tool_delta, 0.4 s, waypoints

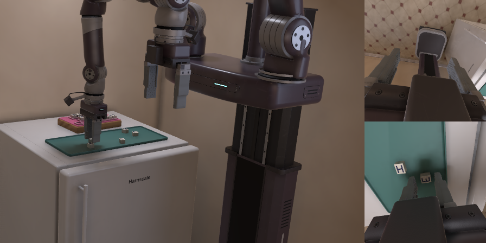R -267 513 1628, 0 100 0, 66 1 -75, 36. L -20 234 1072, 0 100 0, -65 0 76, 94. Base. Camera 554, 2 26 97, 100 -8 0

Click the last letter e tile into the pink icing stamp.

R499500517500500500500 L500500500500500500500 B500500500
